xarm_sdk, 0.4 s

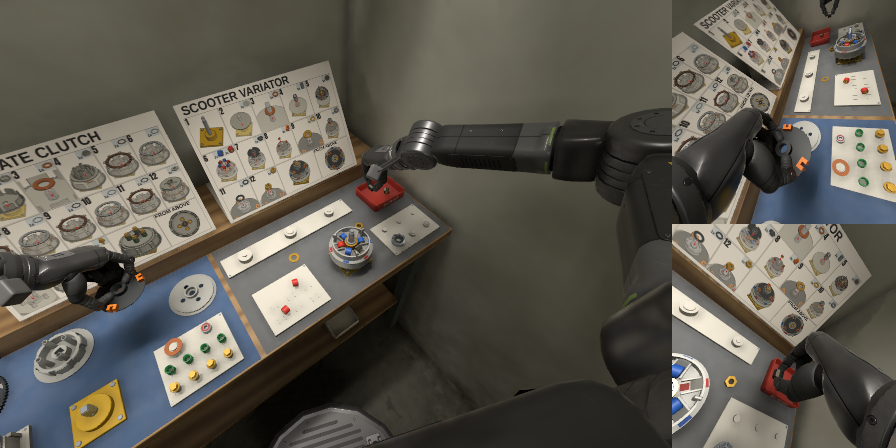R 590 -258 145, 10 -5 -99, 93 35 8, 1, tips 15 35 124, 16 59 126, 7 44 64, -10 41 57, -21 41 51. L 423 299 157, -13 -18 -98, -82 57 0, 11, tips 17 -29 107, 17 -65 108, 6 -46 62, -10 -43 56, -22 -42 51. Base. Head -15 50. Camera 67 -19 665, 62 -17 -77, -26 -97 0
right.set_servo_cartesian([590.4, -258.0, 145.2, 175.4, 4.5, 110.3])
right.set_gripper_position(13)
right.move_thumb(14.9, 35.0, 124.1)
right.move_index(15.8, 58.8, 125.6)
right.move_middle(6.6, 43.9, 64.0)
right.move_ring(-9.5, 40.8, 57.1)
right.move_little(-21.1, 41.0, 51.3)
left.set_servo_cartesian([422.9, 299.5, 157.0, 179.8, -12.8, -125.0])
left.set_gripper_position(101)
left.move_thumb(17.3, -28.7, 106.5)
left.move_index(17.4, -64.6, 108.4)
left.move_middle(6.2, -45.5, 62.5)
left.move_ring(-10.2, -42.7, 56.2)
left.move_little(-21.8, -41.5, 50.8)
base.move(0.0, 0.0, 0.0)
head.move(-15.0, 50.0)

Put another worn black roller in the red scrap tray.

right.set_servo_cartesian([660.6, -318.2, 125.9, 172.4, 0.9, 80.6])
right.set_gripper_position(0)
right.move_thumb(16.0, 46.2, 120.4)
right.move_index(17.5, 47.6, 121.6)
right.move_middle(6.6, 44.3, 63.4)
right.move_ring(-10.3, 42.5, 56.0)
right.move_little(-21.8, 41.5, 51.0)
left.set_servo_cartesian([422.9, 299.6, 157.3, 179.9, -12.9, -125.0])
left.set_gripper_position(0)
left.move_thumb(17.3, -37.5, 101.6)
left.move_index(19.5, -53.5, 102.7)
left.move_middle(6.2, -45.5, 62.4)
left.move_ring(-10.6, -42.2, 56.0)
left.move_little(-21.2, -40.7, 51.5)
base.move(-0.1, 0.1, 0.0)
head.move(-15.0, 49.9)
